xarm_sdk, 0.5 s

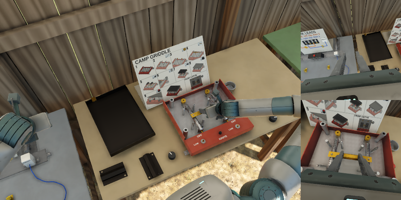R 583 -388 96, 59 0 -81, 0 -100 0, 55. L 566 338 487, 58 0 -82, 1 -100 0, 38. Base. Camera -3 124 1239, 54 -19 -82, -40 -92 -5
right.set_servo_cartesian([583.3, -388.0, 95.9, 179.8, -36.4, 0.1])
right.set_gripper_position(368)
left.set_servo_cartesian([565.9, 337.9, 487.3, -179.9, -35.1, 0.3])
left.set_gripper_position(253)
base.move(0.0, 0.0, 0.0)

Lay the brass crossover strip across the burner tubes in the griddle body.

right.set_servo_cartesian([583.4, -388.4, 91.0, 180.3, -36.5, -0.2])
right.set_gripper_position(435)
left.set_servo_cartesian([565.7, 337.9, 487.4, -179.9, -35.2, 0.3])
base.move(0.0, 0.1, 0.0)
